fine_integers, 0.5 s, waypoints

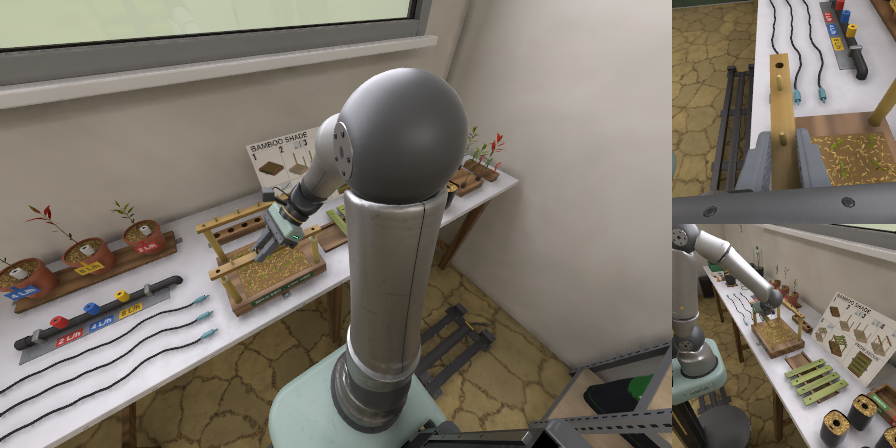R 388 92 198, 0 79 -61, 100 0 0, 21. Base. Camera 1 108 661, 58 -36 -73, -53 -85 0
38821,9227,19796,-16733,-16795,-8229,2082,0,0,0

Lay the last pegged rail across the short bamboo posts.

38823,9164,19217,-16776,-16787,-8235,1183,6,15,0
